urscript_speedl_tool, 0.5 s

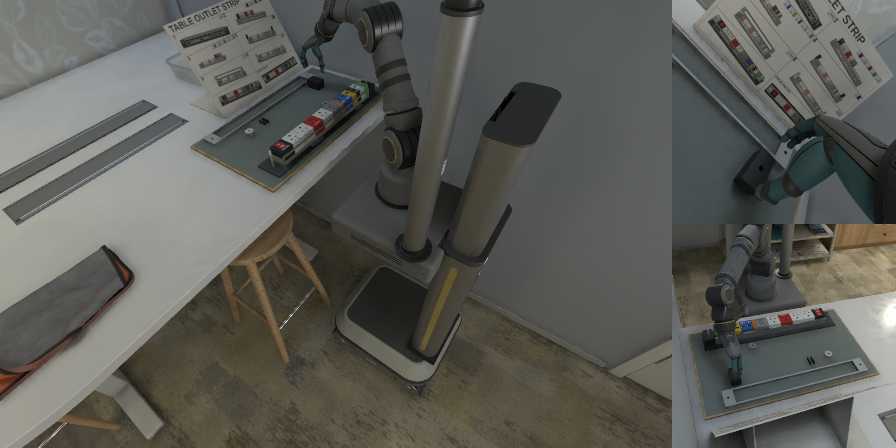R -112 524 1152, 1 100 0, -80 1 60, 63, tips 13 1 105, 18 77 105, 3 78 105. Base. Camera 1607, -5 77 64, 100 6 0

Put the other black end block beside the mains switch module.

speedl(in_tool([0.000, -0.001, 0.019, 0.00, 0.00, 0.00]), a=5)
rq_move(55)
set_thumb([0.000, 0.000, 0.000])
set_index([0.000, 0.000, 0.000])
set_middle([0.000, 0.000, 0.000])
set_base([0.000, 0.000, 0.000])
